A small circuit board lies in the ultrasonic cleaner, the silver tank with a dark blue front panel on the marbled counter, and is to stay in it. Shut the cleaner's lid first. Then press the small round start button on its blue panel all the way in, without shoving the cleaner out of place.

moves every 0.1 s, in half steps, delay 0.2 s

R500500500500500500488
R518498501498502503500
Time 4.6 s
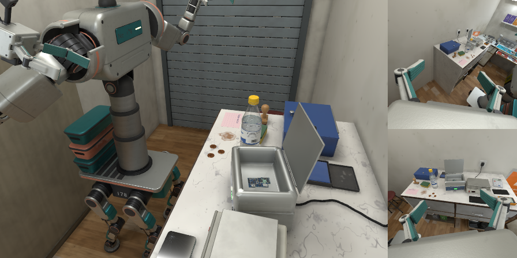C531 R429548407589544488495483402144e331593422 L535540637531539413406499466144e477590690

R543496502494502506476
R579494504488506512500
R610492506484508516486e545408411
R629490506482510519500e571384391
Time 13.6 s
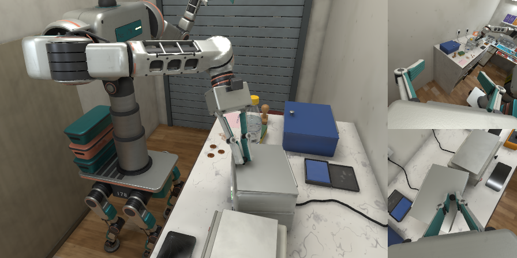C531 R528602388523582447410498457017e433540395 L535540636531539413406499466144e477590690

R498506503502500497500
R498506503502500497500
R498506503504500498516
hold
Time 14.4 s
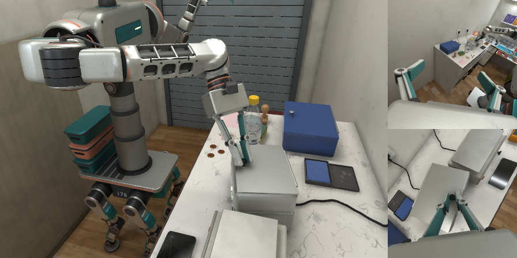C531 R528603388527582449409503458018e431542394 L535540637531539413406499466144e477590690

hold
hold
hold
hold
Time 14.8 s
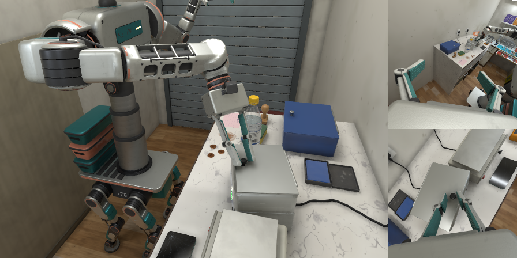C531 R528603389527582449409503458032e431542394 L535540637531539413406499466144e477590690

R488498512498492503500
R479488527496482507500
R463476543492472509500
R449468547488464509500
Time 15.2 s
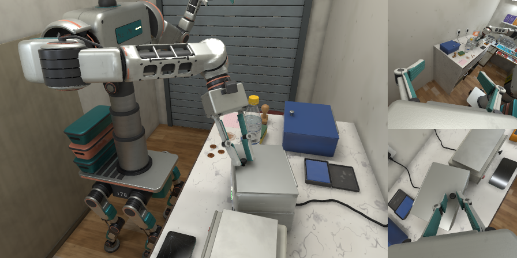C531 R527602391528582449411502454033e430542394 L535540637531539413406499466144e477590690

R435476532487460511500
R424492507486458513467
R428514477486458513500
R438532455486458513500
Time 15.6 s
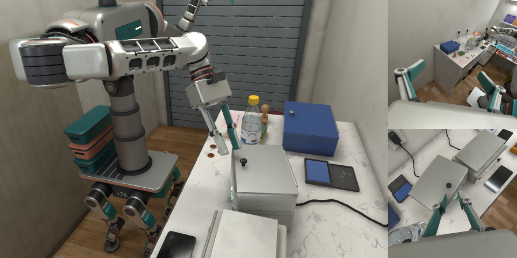C531 R517598396534580450423493436033e420540390 L535540637531539413406499466144e477590690

R453546442486458513500
R462556438486458513500
R471566439486458513500
R480570440487458511500
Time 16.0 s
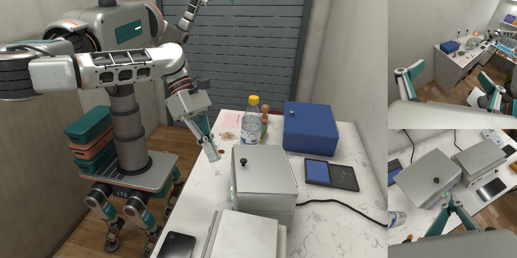C531 R507606387541578453444481419000e404546386 L535540637531539413406499466144e477590690

R491574444487456511500
R500578449487456511500
R512580456487456511500
R524578463485458510500
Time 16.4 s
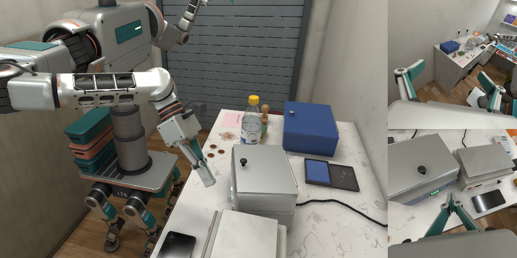C531 R506618377547577458467471410000e395552386 L535540637531539413406499466144e477590690

R533568475488464509500e522504501
R537552484489470507500
R535530492493478505500
R525514496496486502500
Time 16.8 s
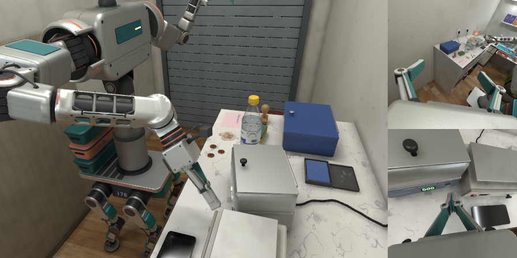C531 R511629373551577462488463408000e397554385 L535540637531539413406499466144e477590690

R514506499497492501500
R505502499
hold
hold
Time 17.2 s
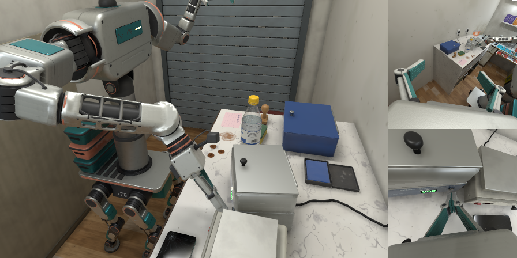C531 R514630373552577464493462408000e400554386 L535540637531539413406499466144e477590690

R500500500
hold
R502500501
R504500500
R507500500
R510500499
hold
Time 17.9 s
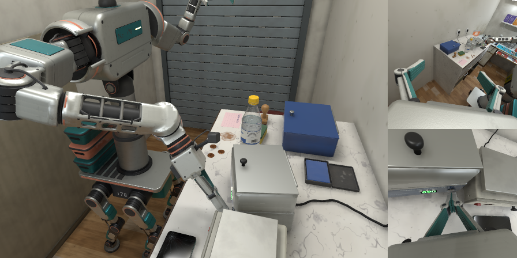C531 R515630373553577464492462408000e400554386 L535540637531539413406499466144e477590690

R507500500
R504500500
R505500499
R505500499
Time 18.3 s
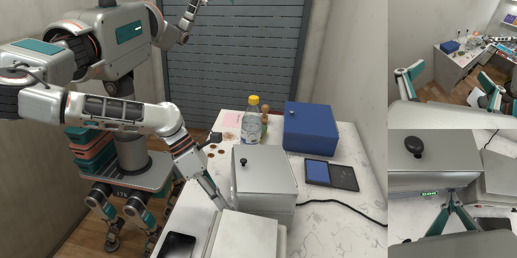C531 R516630373553577464492462408000e402554386 L535540637531539413406499466144e477590690

R507500500
R507500500
R500500500
hold
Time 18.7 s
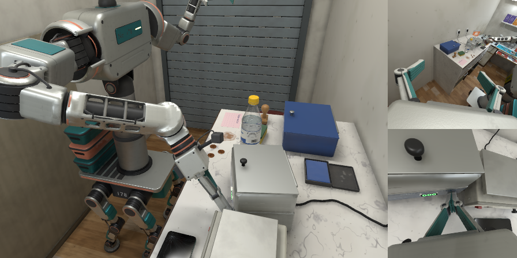C531 R516630373552577464492462408000e403554386 L535540637531539413406499466144e477590690

hold
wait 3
R485492503
R466480503500500500530
R446456506
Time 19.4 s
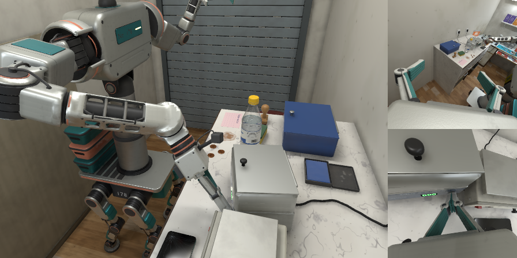C531 R516630373552577464492462408000e402554386 L535540637531539413406499466144e477590690

R434436506502500501540
R434416506502500501540
R441406505502500501540
R449398505500500500540
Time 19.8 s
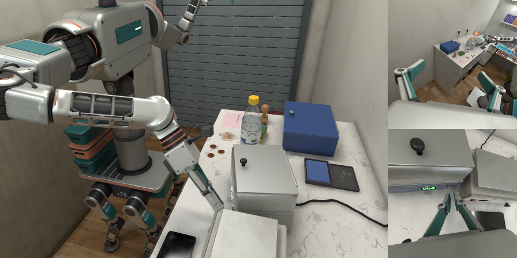C531 R506621374553577464493462408041e390554386 L535540637531539413406499466144e477590690

R456396504499500502540
R463406504501500503540
R473420503501500503540
R485450503502500501533
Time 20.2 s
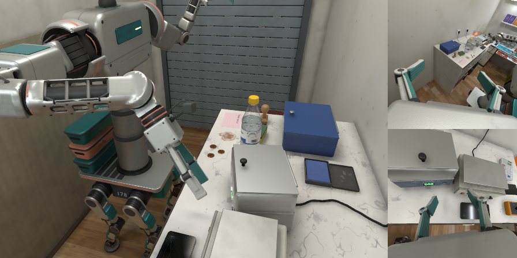C531 R499606374553577464493462408100e380555387 L535540637531539413406499466144e477590690

R493474500
hold
hold
hold
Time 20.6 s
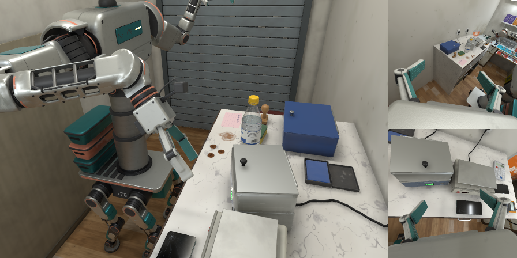C531 R496598374553577465493462408143e378555387 L535540637531539413406499466144e477590690

hold
hold
hold
hold
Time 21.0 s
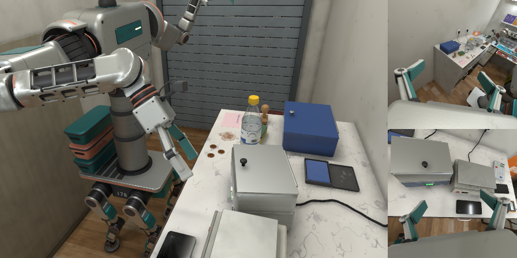C531 R496598374552577464493463408143e378555387 L535540637531539413406499466144e477590690

hold
hold
hold
hold
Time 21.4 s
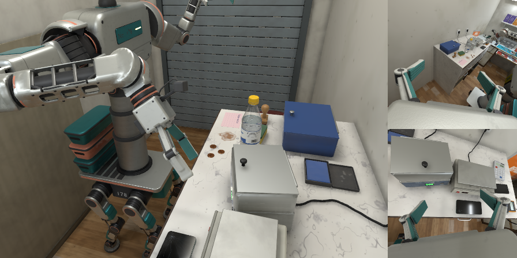C531 R496598374552577464493463408143e379555387 L535540637531539413406499466144e477590690

done
